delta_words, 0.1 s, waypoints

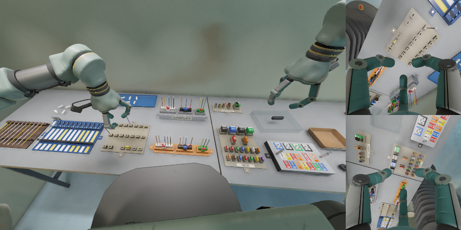R 390 283 328, 0 100 0, -28 0 -96, 58, tips 0 -37 146, 32 19 147, -32 18 147. L -232 383 315, 1 100 0, -89 0 45, 40, tips 0 28 132, 25 -14 133, -24 -14 133. Base. Camera 572, 0 74 67, 100 0 0

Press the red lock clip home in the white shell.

R right 0 tipaway 0 close 1t500500500i501500500m501499499 L left 14 up 10 away 2 tipaway 0 open 1t500500500i500500500m500500500 B501500500
